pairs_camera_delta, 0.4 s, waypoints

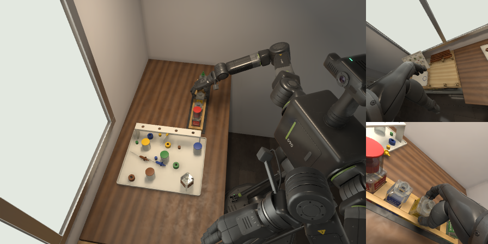R 103 -153 1473, 1 62 78, -99 -12 11, 50, tips 16 14 125, 24 78 125, 5 78 126, -10 43 56, -22 42 51. L 106 253 555, 0 62 79, 96 -22 17, 96, tips 15 12 123, 21 -106 124, 4 -106 125, -13 -107 122, -28 -104 102. Base. Camera 1154, 0 -61 -79

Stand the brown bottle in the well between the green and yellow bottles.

R: position x=-1 y=-4 z=-10 rotation rx=+0.0 ry=-0.1 rz=-0.1 grip=+14 thumb thumb_x=+0 thumb_y=-7 thumb_z=+0 index index_x=+0 index_y=+8 index_z=+0 middle middle_x=+1 middle_y=+8 middle_z=+0 ring ring_x=+0 ring_y=+0 ring_z=+4 little little_x=+0 little_y=-2 little_z=+5 | L: position x=+0 y=+0 z=+0 rotation rx=+0.0 ry=+0.1 rz=+0.0 | base forward=+0 left=+0 turn_left=+0.0
